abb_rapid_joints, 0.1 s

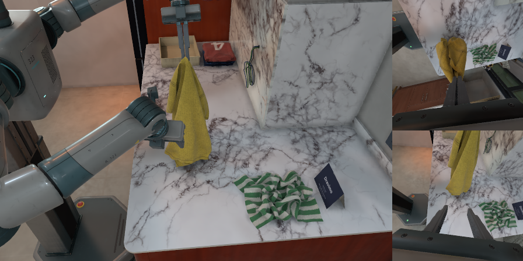R joints 96 68 -91 114 111 -64 -37, 558 -267 344, 14 54 -83, 98 -18 5, 60. L joints 106 32 -85 97 114 -72 -25, 614 16 479, 7 -50 -86, 100 0 8, 3. Torso joints 885. Base. Camera 612 -910 959, 3 75 -66, 100 -5 -1
T_ROB_R: MoveAbsJ [96.4,67.9,-91.2,114.1,111.2,-64.1,-37.4], vmax, fine, tool0;
T_ROB_R: g_MoveTo 60.4;
T_ROB_L: MoveAbsJ [106.4,31.8,-85.3,96.9,113.6,-71.8,-24.6], vmax, fine, tool0;
T_ROB_L: g_MoveTo 2.6;
Set_torso [884.5];
Set_base [0.0,0.0,0.0];

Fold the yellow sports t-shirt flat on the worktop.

T_ROB_R: MoveAbsJ [91.7,70.8,-89.9,115.0,115.1,-55.6,-40.9], vmax, fine, tool0;
T_ROB_L: MoveAbsJ [106.5,35.0,-80.7,95.0,116.6,-70.6,-26.2], vmax, fine, tool0;
T_ROB_L: g_MoveTo 0.0;
Set_base [0.1,0.1,0.0];
